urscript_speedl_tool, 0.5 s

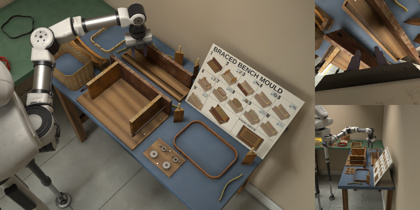R -86 1099 978, -1 100 0, 97 1 24, 40. Base. Camera 1264, 0 84 54, 100 1 0

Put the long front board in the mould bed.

speedl(in_tool([0.022, 0.190, 0.023, 0.00, -0.01, -0.99]), a=5)
rq_move(163)
set_base([0.000, 0.000, 0.000])
